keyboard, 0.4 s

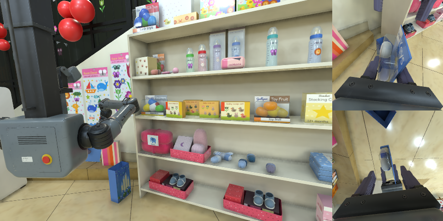R -550 395 1310, -36 93 -12, 32 0 -95, 70. L -621 487 1288, 75 61 26, 33 0 -95, 47. Base. Camera 937, -1 15 99, 100 5 0

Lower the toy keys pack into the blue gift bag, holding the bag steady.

R> a13 f23 s4 i1 l1 L> a1 x6
